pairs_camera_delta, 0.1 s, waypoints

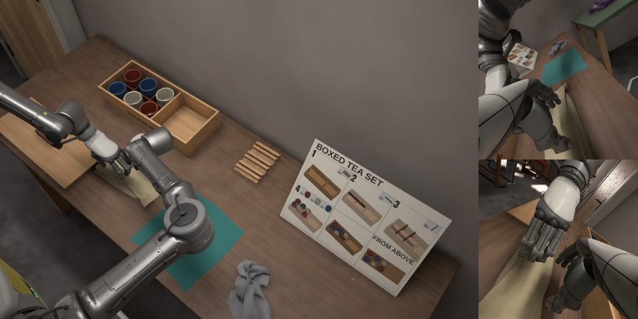R -321 7 1490, 1 55 84, -71 -59 39, 71, tips 11 7 134, 25 94 135, 7 94 135, -11 95 131. L -421 34 1473, 4 57 82, -89 -36 29, 71, tips 12 -7 134, 25 -94 136, 7 -95 135, -11 -95 132. Base. Camera 1300, -2 -56 -83

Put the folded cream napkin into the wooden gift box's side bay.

R: position x=-27 y=-8 z=+20 rotation rx=-0.6 ry=-4.1 rz=-7.4 grip=+1 thumb thumb_x=+0 thumb_y=+0 thumb_z=+0 index index_x=+0 index_y=+0 index_z=+0 middle middle_x=+0 middle_y=+0 middle_z=+0 ring ring_x=+0 ring_y=+0 ring_z=+0 | L: position x=+24 y=+17 z=+2 rotation rx=+0.4 ry=+4.7 rz=+7.7 grip=+1 thumb thumb_x=+0 thumb_y=+0 thumb_z=+0 index index_x=+0 index_y=+0 index_z=+0 middle middle_x=+0 middle_y=+0 middle_z=+0 ring ring_x=+0 ring_y=+0 ring_z=+0 | base forward=+0 left=-1 turn_left=+0.0
